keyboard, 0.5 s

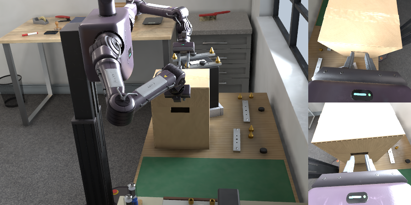R 63 773 1556, 9 70 71, 99 0 -13, 32. L 105 742 1878, -8 80 -59, -99 0 13, 32. Base. Camera 1790, -3 45 89, 100 7 0

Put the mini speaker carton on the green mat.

R> f59 w21 i8 l1 L> a4 f32 s9 k3
